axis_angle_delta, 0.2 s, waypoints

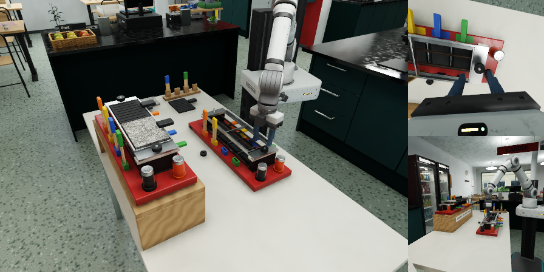R 505 -300 155, 1 -1 -100, 88 48 1, 50. Base. Camera 1233 -729 719, -80 22 -56, 27 96 0

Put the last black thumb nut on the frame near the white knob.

position: -3.3 -4.3 0.0; rotation: -0.14 -0.02 -0.99 29.2
base: 0.0 0.0 0.0
